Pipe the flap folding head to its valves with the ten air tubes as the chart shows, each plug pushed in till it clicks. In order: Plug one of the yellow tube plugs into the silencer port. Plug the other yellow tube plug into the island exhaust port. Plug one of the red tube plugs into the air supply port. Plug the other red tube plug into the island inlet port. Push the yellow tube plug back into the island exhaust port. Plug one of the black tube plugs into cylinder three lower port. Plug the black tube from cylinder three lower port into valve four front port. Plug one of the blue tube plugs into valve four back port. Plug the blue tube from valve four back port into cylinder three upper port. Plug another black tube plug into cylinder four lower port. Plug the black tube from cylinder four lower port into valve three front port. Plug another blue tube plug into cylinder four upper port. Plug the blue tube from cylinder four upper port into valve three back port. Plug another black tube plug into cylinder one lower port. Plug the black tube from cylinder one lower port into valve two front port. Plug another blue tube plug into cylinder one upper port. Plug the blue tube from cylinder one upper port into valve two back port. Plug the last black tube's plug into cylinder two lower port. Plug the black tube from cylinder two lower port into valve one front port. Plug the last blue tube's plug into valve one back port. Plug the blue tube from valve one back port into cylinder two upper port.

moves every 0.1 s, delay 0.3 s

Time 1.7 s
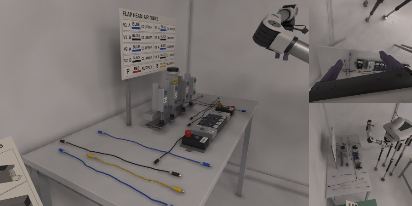C516 R671523543499600500480500402110e615493478

hold
B501502498
B505507494
B510513487
B514520480
B519525475
B523530470
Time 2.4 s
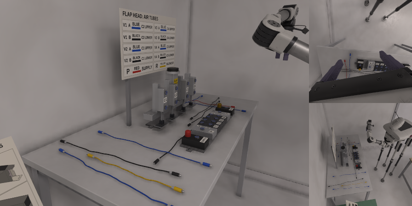C516 R671523542499600500478500402110e613493478

B526534466
B527537463
B529539461
B530540460
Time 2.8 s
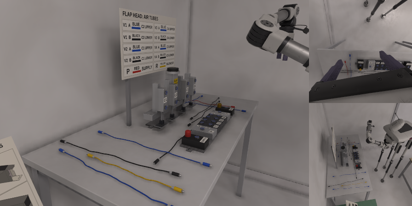C516 R669523538499600500469500405110e606493479

B530540460
B529538462
B527535464
B524532468
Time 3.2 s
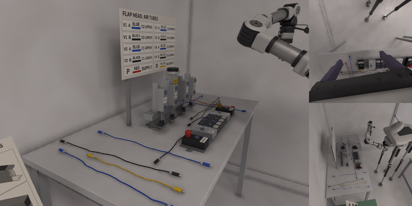C516 R666523533499600500458500409110e597493481

B520527472
B516522478
B512516484
B507510490
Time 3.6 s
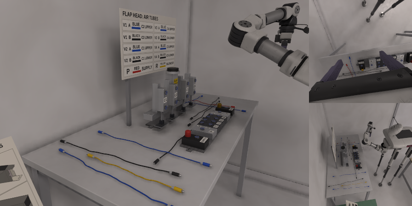C516 R663523529499600500450500414110e590493485

hold
hold
hold
hold
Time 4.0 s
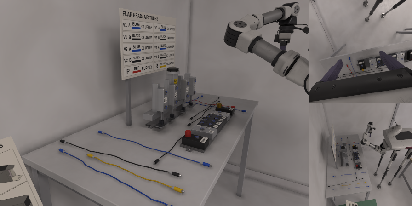C516 R662523527500600500447500415110e587493486

hold
hold
hold
R488501495499495499460
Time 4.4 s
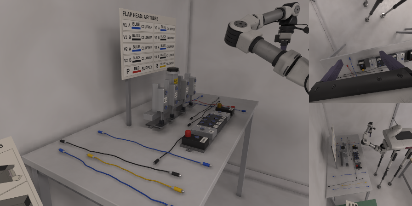C516 R663523527499600500447500415110e587493486

R475503488499490498460
R463504483499486497460
R457504480498483496500
R454504479498482495500
R454504479498482495460
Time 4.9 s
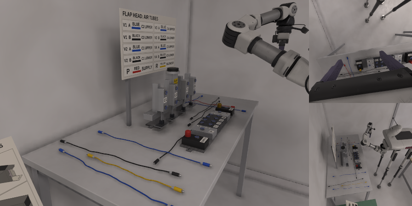C516 R656524524501600499455500411110e579495478

R454504479498482496460
R454504479499482496460
R454504480499482496500e480502441
R453504480499482495500e485500439
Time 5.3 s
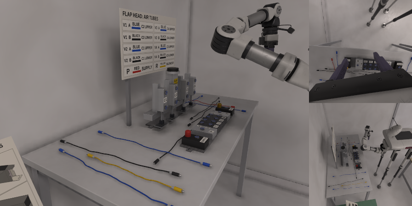C516 R636526515509600499481500402062e564501459

R454503480500482496500
R454502480500481496500e493507444
R453502480501481496500e499501441
R453501480501482495500e501505446
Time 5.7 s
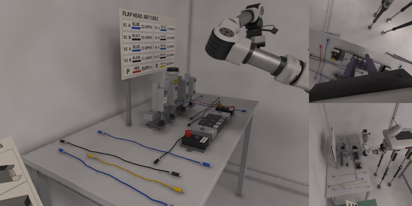C516 R616528506516599501508500400029e557504434

R453500480501482496500
R452500481502482496500
R453500481502482496500e508506458
R453500481502482496500e513496458
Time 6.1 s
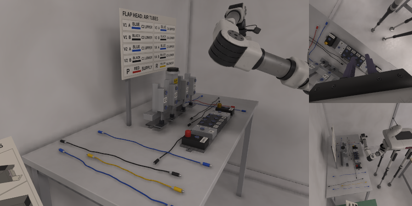C516 R598528499521597507532500405029e556506416

R453499481502481497500e513497464
R452499481503481497500
R451500481503482497500
R451500481503482497500
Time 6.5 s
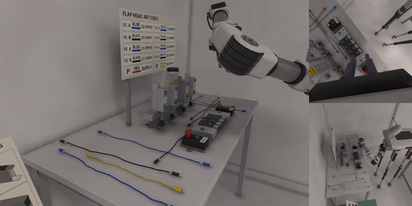C516 R575528489525595518560500420029e561508394

R452500481503481498500
R452500481504481498500
R451500481504482498500
R451500481504482498500
